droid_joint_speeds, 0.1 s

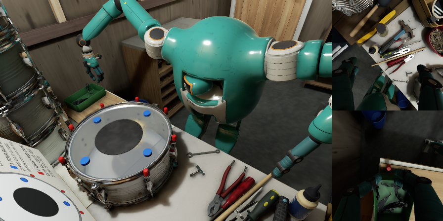R joints 91 143 -117 94 120 -55 -139, 122 -699 835, 1 0 -100, -9 100 0, 26, tips 0 -22 145, 12 21 147, -12 21 146. L joints 110 107 -63 123 -66 99 -1, 374 346 1028, 1 1 -100, 68 -73 0, 126, tips 0 75 146, 12 -74 146, -12 -74 146. Torso joints 404. Base. Camera 709 233 1378, -62 -45 -64, -54 84 -7

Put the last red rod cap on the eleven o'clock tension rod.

[0.12, -0.11, -0.34, 0.05, -0.11, 0.36, -0.20, 0.79, 0.000, 0.000, 0.000, 0.000, 0.000, 0.000, 0.000, 0.000, 0.000, 0.00, 0.00, 0.00, 0.00, 0.00, 0.00, 0.00, 0.00, 0.000, 0.000, 0.000, 0.000, 0.000, 0.000, 0.000, 0.000, 0.000, 0.000, 0.000, 0.000, 0.00]
